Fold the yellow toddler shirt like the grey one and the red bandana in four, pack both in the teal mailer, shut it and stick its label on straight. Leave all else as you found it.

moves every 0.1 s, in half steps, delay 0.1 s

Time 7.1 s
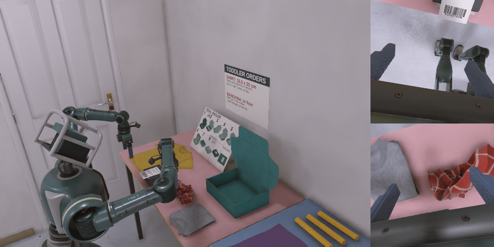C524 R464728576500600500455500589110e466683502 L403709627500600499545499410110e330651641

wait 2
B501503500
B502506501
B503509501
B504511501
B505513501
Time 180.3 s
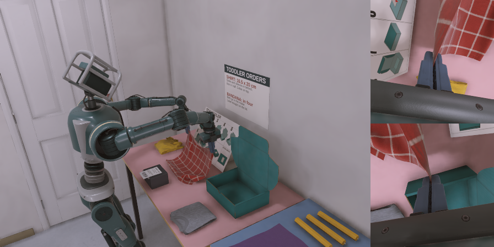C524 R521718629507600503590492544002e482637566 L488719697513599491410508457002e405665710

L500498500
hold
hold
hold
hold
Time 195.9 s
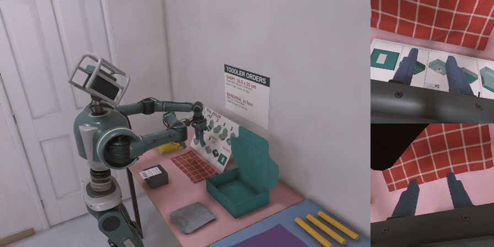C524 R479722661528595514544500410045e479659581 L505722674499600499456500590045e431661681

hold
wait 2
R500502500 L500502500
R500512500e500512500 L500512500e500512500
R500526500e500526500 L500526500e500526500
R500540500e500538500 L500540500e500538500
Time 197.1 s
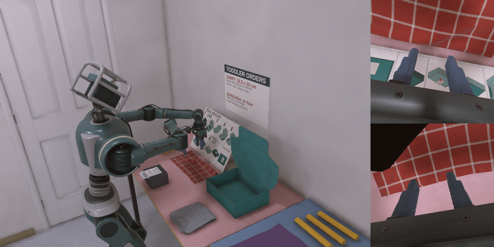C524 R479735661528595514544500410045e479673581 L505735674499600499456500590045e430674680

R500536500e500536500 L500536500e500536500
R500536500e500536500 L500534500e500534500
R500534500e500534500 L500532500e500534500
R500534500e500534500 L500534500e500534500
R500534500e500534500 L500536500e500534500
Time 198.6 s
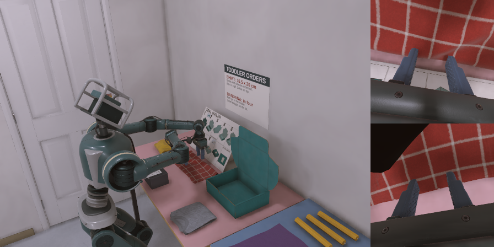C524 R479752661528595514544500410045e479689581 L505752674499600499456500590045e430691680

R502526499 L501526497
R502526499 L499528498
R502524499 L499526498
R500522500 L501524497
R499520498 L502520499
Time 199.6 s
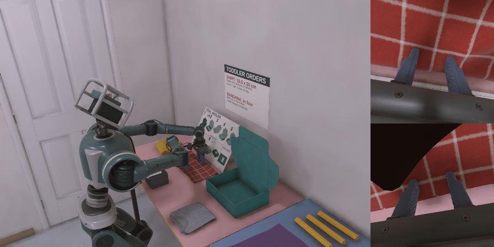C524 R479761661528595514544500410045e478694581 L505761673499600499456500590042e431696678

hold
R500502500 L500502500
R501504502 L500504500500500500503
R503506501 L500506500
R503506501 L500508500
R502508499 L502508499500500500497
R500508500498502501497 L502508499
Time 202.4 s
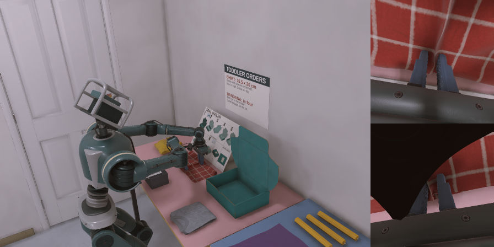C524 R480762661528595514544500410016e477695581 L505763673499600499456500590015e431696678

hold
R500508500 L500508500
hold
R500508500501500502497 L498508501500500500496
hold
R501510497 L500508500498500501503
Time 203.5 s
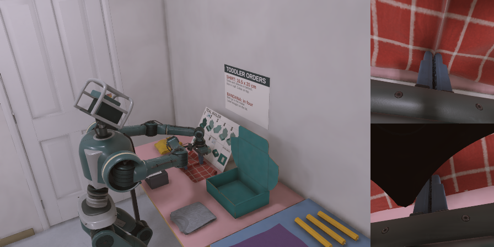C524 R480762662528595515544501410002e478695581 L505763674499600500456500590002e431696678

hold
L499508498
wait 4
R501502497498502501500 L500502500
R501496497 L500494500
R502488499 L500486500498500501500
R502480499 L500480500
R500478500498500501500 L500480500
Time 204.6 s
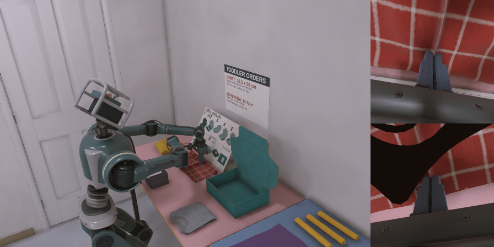C524 R480760661528595513543500410002e478693581 L505760673498600499456500590002e431695679

R500478500 L500480500
R500482500 L500482500
R499486498 L500484500
R500492500
L500498500
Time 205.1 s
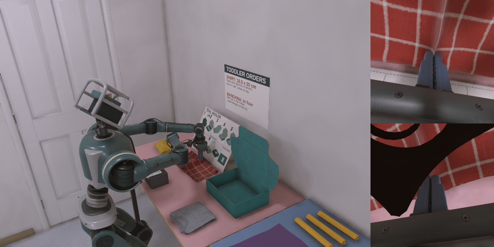C524 R480756661527595513544500410002e479691581 L505756673498600499456500590002e431693679

R500500500
hold
hold
R500506500 L500506500
R500512500 L500512500
R498516501 L499516498
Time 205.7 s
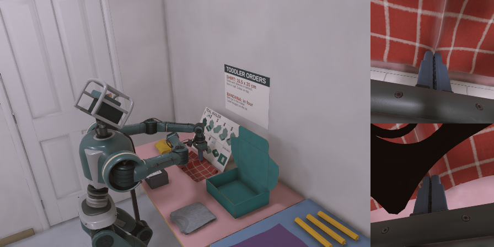C524 R480757661527595513543499410002e478692581 L505757673498600499456500590002e431694679

R498516501 L499516498
R498516501501500497500 L500516500500502500500
R498518501 L501516502
R498516501 L500514500
R500512500 L500514500
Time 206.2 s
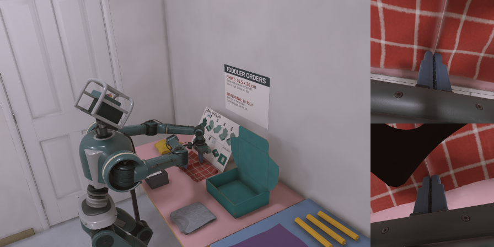C524 R479761661529595513543499410002e478694582 L505761673498600499457500590002e431696678

R500508500
hold
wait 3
R500502500 L500502500
R502502499500500500510 L500504500500500500510
R502502499500500500508 L500504500500500500508
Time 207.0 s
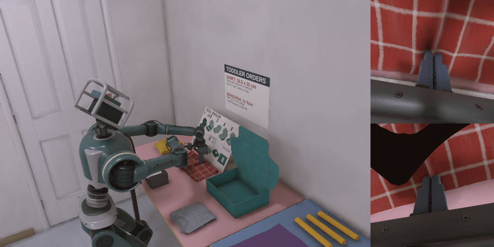C524 R479762661529595513543499410002e477694582 L505762673498600499457500590003e431697678

hold
R498500501500500500497 L500498500500500500497
hold
R500500500500500500506
hold
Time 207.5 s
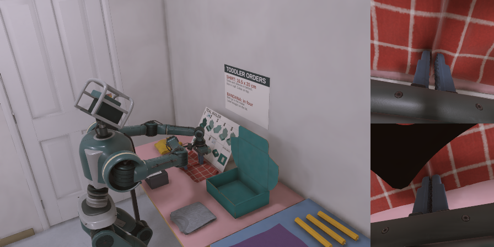C524 R479762661529595513543499410004e477694582 L505762673498600499457500590008e431697678

hold
R500500500500500500509 L500500500500500500510
R500502500 L500502500
L500504500
R501504502 L500504500
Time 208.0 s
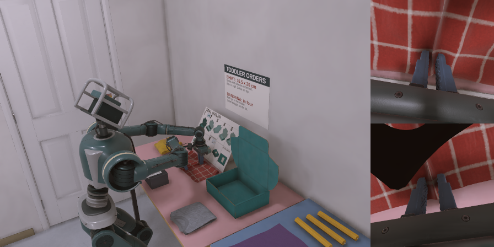C524 R479762661529595513543499410018e477694582 L505762673498600499457500590018e431697678

R503506501500500500509 L500504500500500500509
L500504500
L500506500
hold
R500504500
hold
R500506500 L500504500
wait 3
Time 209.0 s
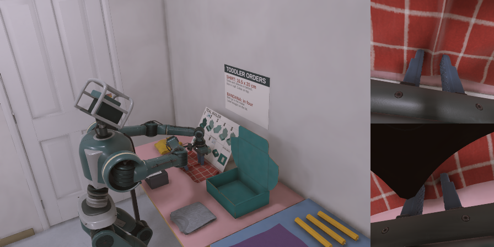C524 R480762661529595513543499410027e477695582 L505763673499600499457500590027e431697678

hold
R500504500
hold
hold
hold
R502506499
hold
R500504500
hold
hold
R500506500
hold
hold
hold
hold
R500504500
hold
hold
R502506499
hold
R500504500
hold
hold
R500506500
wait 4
R500504500
hold
hold
R502506499
hold
R500504500
hold
hold
R500506500
hold
hold
hold
R500504500501500502510 L500504500500500500510
hold
R502506499
L499504503
L499502503
hold
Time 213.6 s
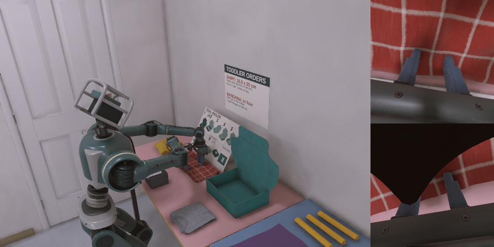C524 R479762662528595514544500410036e477695582 L505763673499600499457500590037e431697678

L500504500
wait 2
R501494497498500501503 L499492503501498502503
R501486496498500501514 L499484504501498502514
R501488497 L501486502
L500494500
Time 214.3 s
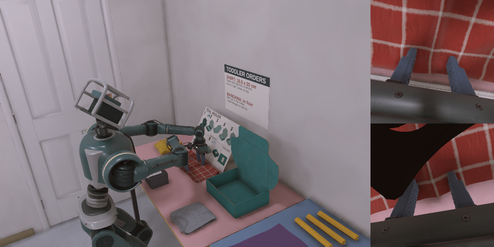C524 R480760661528595513544500410050e478694581 L505760674498600500456500590051e431696678

hold
R500500500500500500511 L499500503500500500510
hold
hold
L500502500
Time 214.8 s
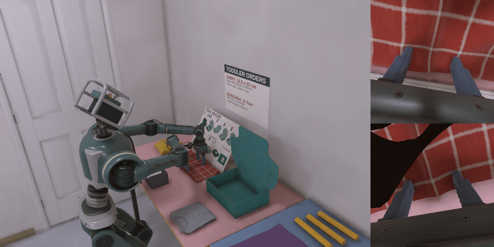C524 R480760661528595513544500410061e478694581 L505760674498600500456500590061e431696679

R500500500500500500505 L500502500500500500505
hold
hold
R500504500 L500504500
R500506500 L500506500
R500508500 L501510502
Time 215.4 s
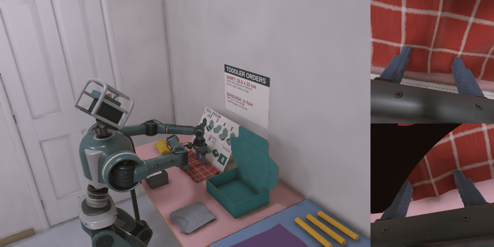C524 R480760661528595513544500410066e478694581 L505761674498600499456500590066e431696679

R500510500 L501510502
L500506500
hold
hold
hold
R500504500 L500502500
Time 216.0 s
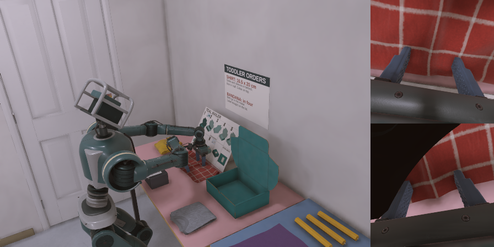C524 R480762661528595513544500410066e478695581 L505762674498600500456500590066e431697678

R503508501 L500506500
R503510501 L500510500
R503512501 L498512501
L498514501
R503512501500500500493 L500514500499500503494
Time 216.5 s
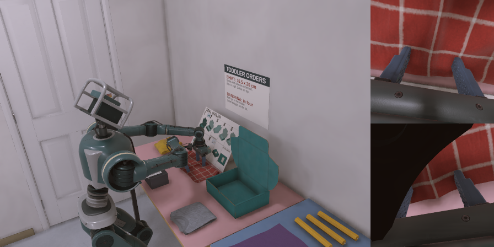C524 R480762661528595513544500410066e477695581 L505763674499600500456500590066e431697678

hold
hold
R502510499 L498512501
R502512499498500501496 L498512501500500500495
hold
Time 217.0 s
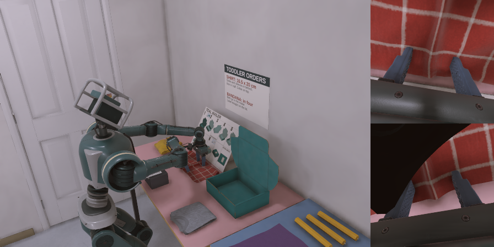C524 R480762661528595513544500410056e477695582 L505763674499600499456500590056e431697678

R502512499500500500494 L498512501499500503495
hold
R503512497498500501495 L498514501499500503495
L498512501
R502512499499500503495 L498512501500500500494
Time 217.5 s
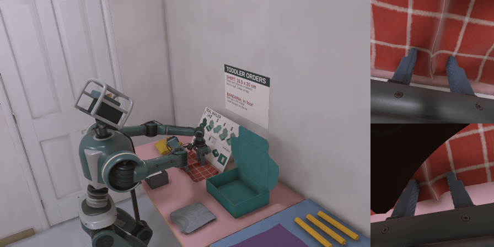C524 R480762661529595514544499410046e477695581 L505763674498600499456500590046e431697678

hold
R502512499498500501495 L498512501499500503496
L498514501
R501512497500500500495 L498514501499500503494
hold
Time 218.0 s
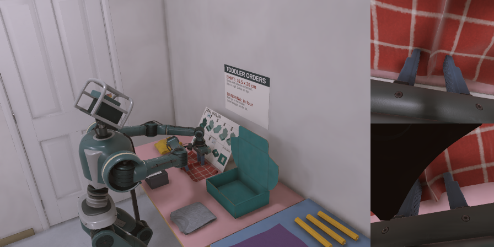C524 R480762661529595514544500410032e477695581 L505763674498600499456500590031e431697678

R502512499498500501494 L497512499501500502495
R502514499
R502512499499502503495 L498512501498500501495
L498514501
R501512497500500500495 L499514503501500502494
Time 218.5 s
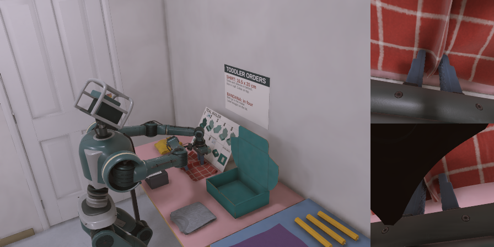C524 R480762661528595513544500410022e477695582 L505763674499600499456500590022e431697678

hold
R502514499 L498512501
hold
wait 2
R502512499499500503495 L498512501499500503496
hold
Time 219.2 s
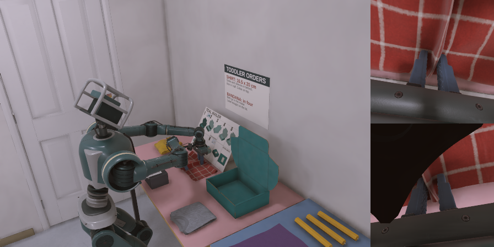C524 R480762661529595514544500410017e478695581 L505763674499600500456500590017e431697678

hold
hold
R502512499498500501496 L498512501500500500496
hold
R500512500
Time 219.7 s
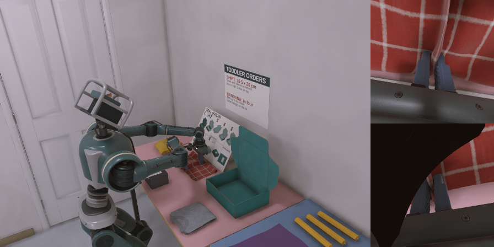C524 R480762661528595513544499410009e477695581 L505763674499600499456500590010e431697678

hold
R500510500500500500497 L499512503499500503497
hold
R502512499499500503504 L497512503501498502503
hold
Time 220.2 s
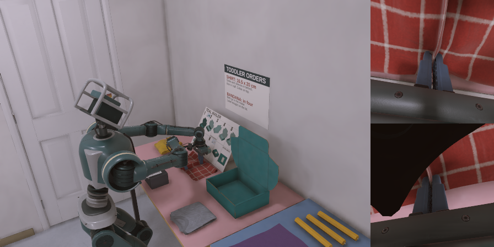C524 R480762661529595514544499410003e477695581 L505763674499600499456500590004e431697678

R502512499500500500495 L497512503499500503495
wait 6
R501510497
hold
hold
hold
R502504499 L499504503
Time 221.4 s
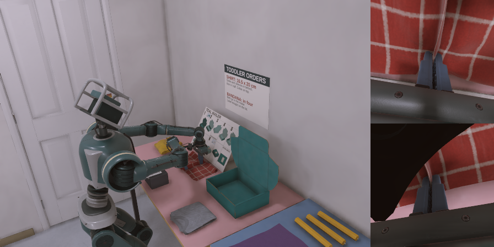C524 R480762661528595514544500410003e478695581 L505763674498600499456500590003e431697678

R502494499 L499496503
R500484500498502501500 L499486503
R499478498 L498476501
R498474501 L500474500502500499500
R500474500501500502500 L500474500
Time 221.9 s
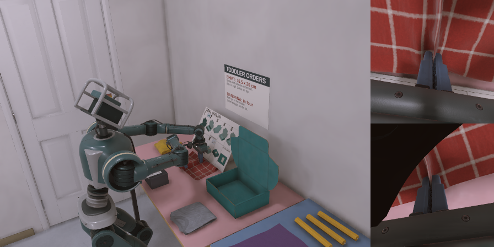C524 R480758661528595513543499410003e478692581 L504758674498600499456500590003e431695679

R500476500 L500476500
R500476500 L500476500
R500478500 L500478500
R500482500 L500482500
R500490500 L500490500
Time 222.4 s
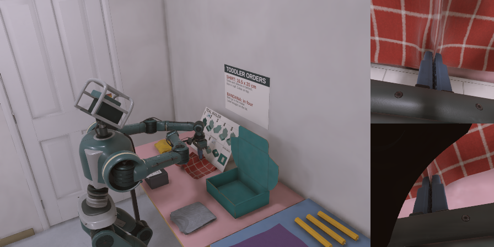C524 R480752661527595513544500410003e479689581 L504752674498600500456499590003e430693680

hold
hold
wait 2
R500484500 L501484497
R500466500500498500500 L501466497500498500500
R499456498 L499454498499496498500
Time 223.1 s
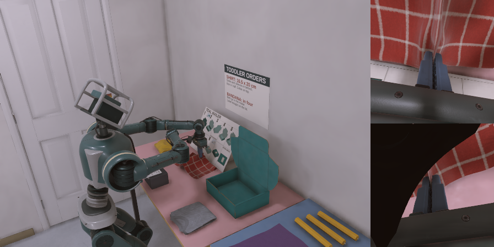C524 R480749661527595513544500410003e479688581 L505749674498600500456499590003e430692680

R499456498500498500500 L500456500
R500456500500496500500 L500456500500498500500
R499456498 L501454497500496500500
R501454497500496500500 L501456497
R501456497 L500456500500496500500
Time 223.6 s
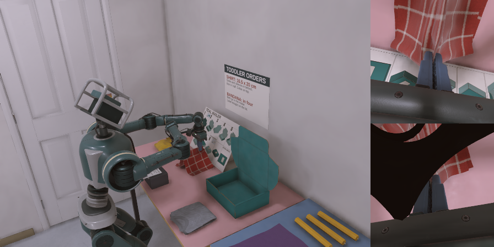C524 R480735661527595514547500412003e481681579 L505735674499600499453500588003e430685682

R501458497500492500500 L499458498500492500500
R502460495500486500500 L499458498500488500500
R505460490500482500500 L500462500500484500500e503476501
R508462487500480500500 L498462501500480500500e498472501
R511464483500478500500 L498464501500478500500e500480500
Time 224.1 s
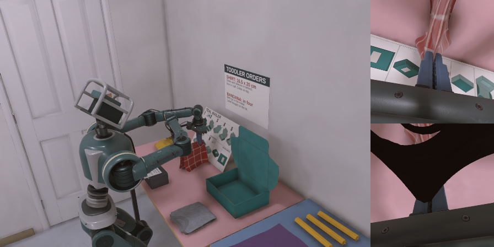C524 R481724659525595518558500419003e484675575 L504724674499600499442500581003e430679682

R512464481498478501500 L497464499500476500500
R515466478500476500500 L497466497500476500500
R515468476500474500500 L497468499500474500500
R520466472500470500500 L499468496498470501500
R523468469498468501500 L499470490498468501500
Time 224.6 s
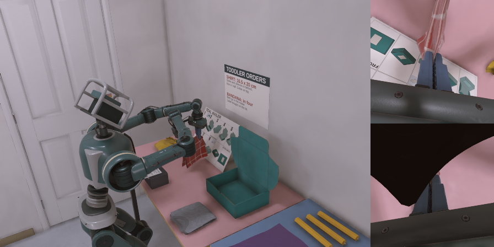C524 R486714652520595523576500435003e489671566 L504715673499600498424500565003e431675681

R526470465501466502500 L501470485500466500500
R530472464501464502500 L502470480500464500500
R533474463500464500500 L503474478500464500500
R533476463498466501500 L503476478500466500500
R532478463500466500500 L501478478500466500500
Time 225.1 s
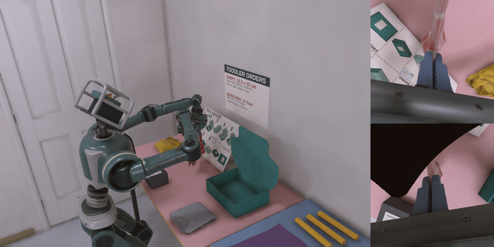C524 R493707643512595528592500460003e493671556 L504708668500600498408500539003e432672680

R532482465500464500500 L501482478500466500500
R534484469500464500500 L502484476500466500500e504486492
R535486468498466501500 L504486475500466500500
R535488468499468498500 L503486473500466500500
R534490471499468498500 L503488473500468500500
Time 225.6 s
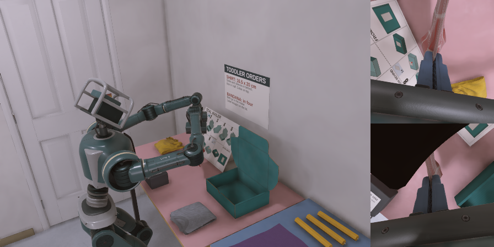C524 R502703634502595530600501492003e496671546 L505703662500600498400500508003e433669677

R533492473499470498500 L504490475502470499500
R532492476501470496500 L504494475501470497500
R532494476500472494500 L504496475500472494500
R530496477502474493500 L506498475501474491500
R529498479501476491500 L507498476504476492500
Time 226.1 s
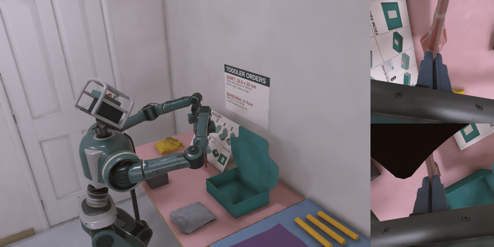C524 R512700627497595531597496522003e497672541 L506701654505600499403505477003e434669675

R529498479501478491500 L507496476504476492500
R527496482501478491500 L505496479502478493500
R524496483502478493500 L505498479502480493500
R522498484502480493500 L505500479502480493500
R520500484502484493500 L504500482502482493500
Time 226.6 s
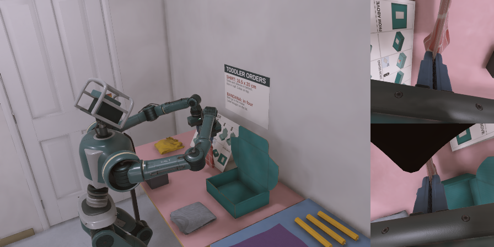C524 R518700623497595532591490540003e498672538 L507700648511599503409511460003e435669674

R514500491501490496500 L502500489
hold
hold
hold
hold
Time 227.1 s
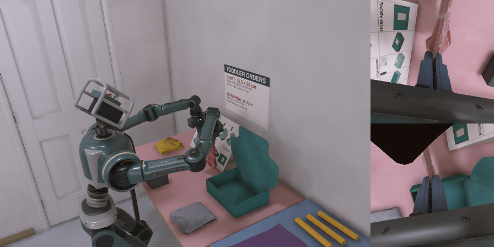C524 R521700621497594533588487546003e498672537 L508700645514599504412514454003e435669674

hold
hold
hold
hold
hold
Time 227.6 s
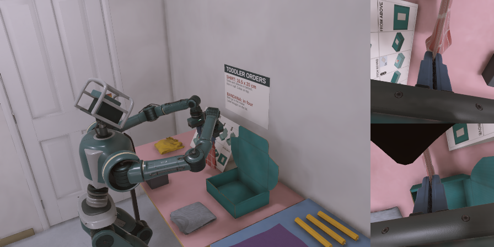C524 R521700621497594533588487546003e498672537 L508700645514599504412514454003e435669674

hold
hold
hold
hold
B500497500
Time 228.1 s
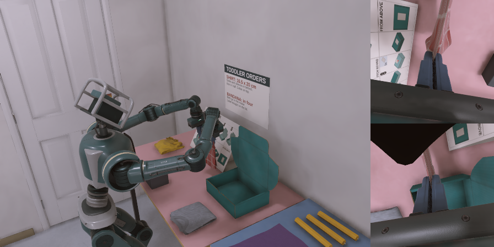C524 R521700621497594533588487546003e498672537 L508700645514599504412514454003e435669674

B500493500
L501500502 B500487500
B500482500
B500478500
B500475500
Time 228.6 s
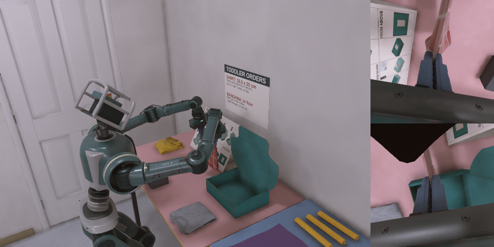C524 R524700615497594533588487546003e501672530 L511700639514599504412514454003e439669667

B500471500
B500468500
B500466500
B500465500
B500464500
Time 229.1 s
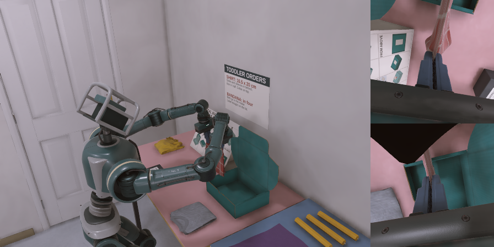C524 R531700600497594533588487546003e507672518 L518700624514599504412514454003e445669654

B500464500
B500464500
B500465500
B500467500
B500470500
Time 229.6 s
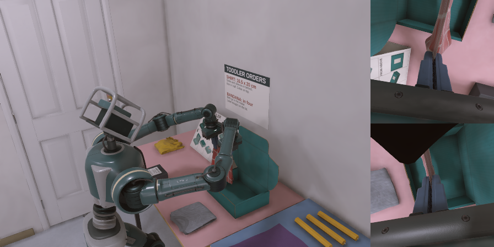C524 R540700583497594533588487546003e516672500 L527700607514599504412514454003e454669637

B500474500
B500477499
B500481499
B500486500
B500491501
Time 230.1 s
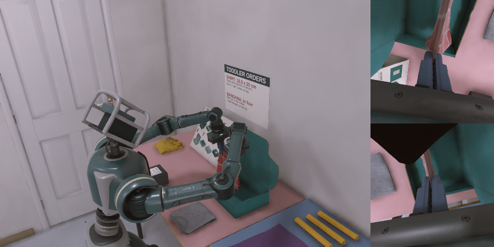C524 R546700570497594533588487546003e523672486 L533700594513599504412514455003e461669623

hold
hold
hold
hold
hold
